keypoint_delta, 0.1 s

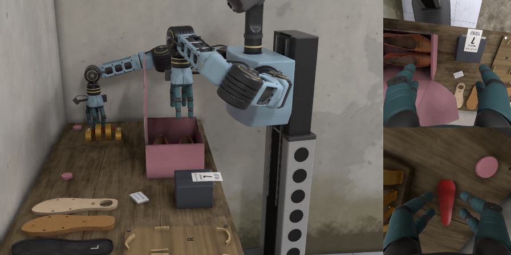R -415 640 1878, 0 100 0, -49 0 87, 47, tips 19 -32 131, 19 32 131, -19 32 131, -19 -32 131. L -32 414 1358, 0 100 0, 17 0 -98, 112, tips 19 66 131, 19 -66 131, -19 -66 131, -19 66 131. Base. Camera 677, 0 33 94, 100 0 0

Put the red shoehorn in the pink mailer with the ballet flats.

R501520499497500505501500496t500500500i500500500m500500500r500500500 L500500500i500500500m500500500r500500500 B500500500
